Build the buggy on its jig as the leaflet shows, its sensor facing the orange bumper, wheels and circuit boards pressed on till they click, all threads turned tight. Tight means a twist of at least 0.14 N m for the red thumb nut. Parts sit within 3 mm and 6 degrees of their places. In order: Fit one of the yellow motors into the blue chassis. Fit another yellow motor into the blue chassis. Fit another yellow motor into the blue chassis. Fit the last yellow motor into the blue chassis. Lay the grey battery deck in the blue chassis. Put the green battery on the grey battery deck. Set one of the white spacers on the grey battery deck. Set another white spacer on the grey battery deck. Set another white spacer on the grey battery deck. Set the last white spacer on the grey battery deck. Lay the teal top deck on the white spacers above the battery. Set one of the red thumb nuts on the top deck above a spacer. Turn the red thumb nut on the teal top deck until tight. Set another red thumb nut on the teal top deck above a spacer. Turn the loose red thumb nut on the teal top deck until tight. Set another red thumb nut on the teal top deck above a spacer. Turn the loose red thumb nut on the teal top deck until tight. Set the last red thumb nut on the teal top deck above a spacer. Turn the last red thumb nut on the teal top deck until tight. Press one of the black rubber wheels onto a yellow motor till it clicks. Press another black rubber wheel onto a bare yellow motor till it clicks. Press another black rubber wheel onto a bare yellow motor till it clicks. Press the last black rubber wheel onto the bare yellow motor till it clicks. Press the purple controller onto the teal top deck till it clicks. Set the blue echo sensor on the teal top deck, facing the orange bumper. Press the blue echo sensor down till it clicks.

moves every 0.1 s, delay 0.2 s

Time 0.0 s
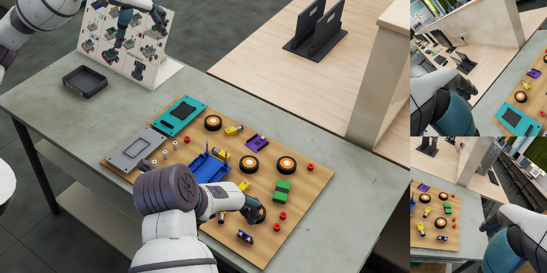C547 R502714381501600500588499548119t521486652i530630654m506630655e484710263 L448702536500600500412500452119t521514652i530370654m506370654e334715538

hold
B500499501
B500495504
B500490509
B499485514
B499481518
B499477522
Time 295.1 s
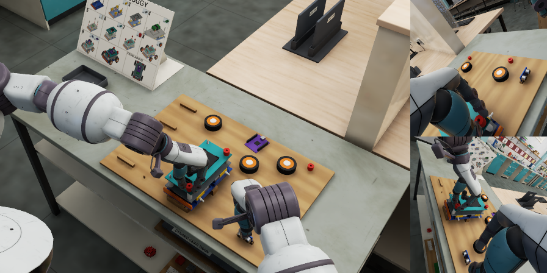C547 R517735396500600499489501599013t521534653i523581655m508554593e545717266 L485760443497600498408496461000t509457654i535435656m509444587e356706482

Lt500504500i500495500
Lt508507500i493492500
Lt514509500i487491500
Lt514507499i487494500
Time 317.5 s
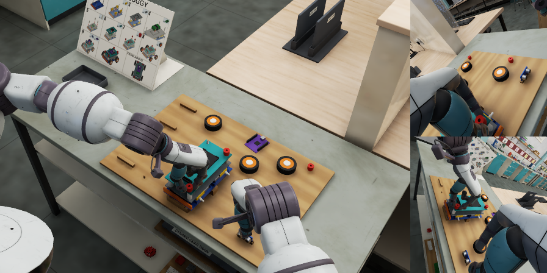C547 R517735396500600499489501599013t521534653i523581655m508554593e545717266 L485761443497600498408496461006t522463654i524429655m509444587e356706482

Lt497486497i504512496
Lt497485497i505513496
Lt497484497i504514496
Lt498484498i503514497
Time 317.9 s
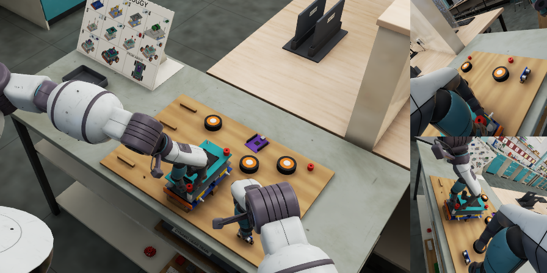C547 R517735396500600499489501599013t521534653i523581655m508554593e545717266 L485761443497600498408497460005t518462654i527430656m509444587e356706482

Lt499483498i501514496
hold
Lt496497499i503501499
Lt495500500i505499500
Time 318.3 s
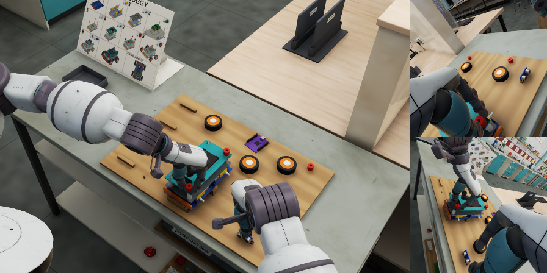C547 R517735396500600499489501599013t521534653i523581655m508554593e545717266 L485760443497600498408497461000t510458654i534434656m509444587e356706482

Lt496501500i504497500
Lt501505500i499494500
Lt510508499i492492500
Lt515509499i487492500
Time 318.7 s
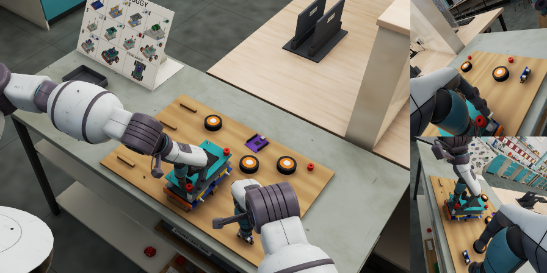C547 R517735396500600499489501599013t521534653i523581655m508554593e545717266 L485761443497600498408496460000t505459654i538432655m509444587e356706482

Lt514505499i488496500
Lt508499499i493502499
Lt504491499i499509499
Lt502487498i502513497
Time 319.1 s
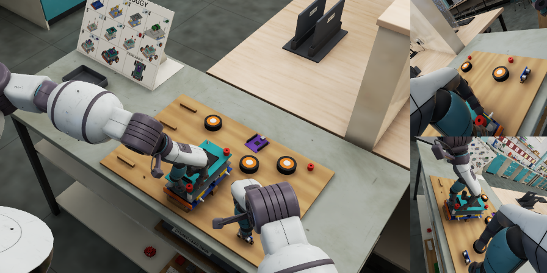C547 R517735396500600499489501599013t521534653i523581655m508554593e545717266 L485761443497600498408496460011t521466653i525425655m509444587e356706482

Lt499488498i502512497
Lt498488498
Lt497488498i502512497
Lt497487497i503512496
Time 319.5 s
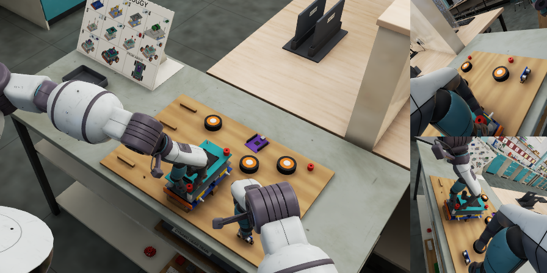C547 R517735396500600499489501599013t521534653i523581655m508554593e545717266 L485761443497600498408497460006t521463654i525429655m509444587e356706482

Lt498486497i505513496
Lt498485497i505513496
Lt499484498i504513496
Lt500484498i502513496
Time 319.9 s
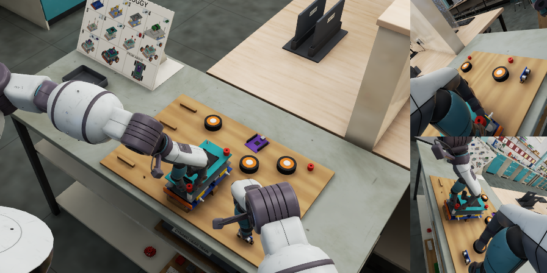C547 R517735396500600499489501599013t521534653i523581655m508554593e545717266 L485761443497600498408496460003t515461654i530431655m509444587e356706482

Li500513496
Lt496496500i502503500
Lt495499500i503500500
Lt495501500i504498500
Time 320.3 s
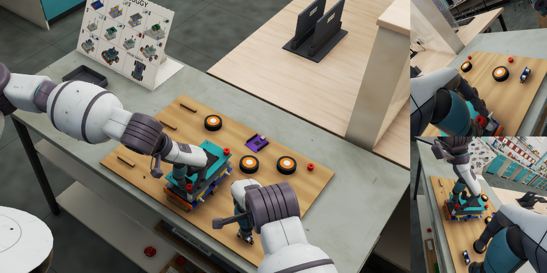C547 R517735396500600499489501599013t521534653i523581655m508554593e545717266 L485761443497600498408496460000t510457654i536435655m509444587e356706482

Lt499504500i501496500
Lt506508500i495492500
Lt513509500i488491500
Lt515507500i486493500
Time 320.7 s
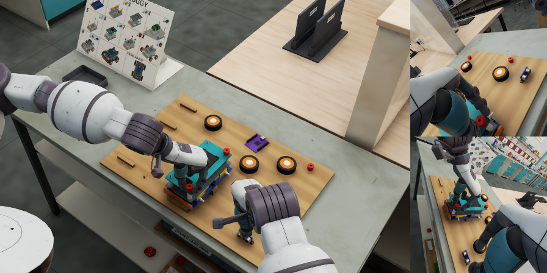C547 R517735396500600499489501599013t521534653i523581655m508554593e545717266 L485761443497600498408496460000t506459654i538432655m509444587e356706482

Lt511502499i491499500
Lt506494499i497507499
Lt502488498i501513498
Lt502487498i502513497
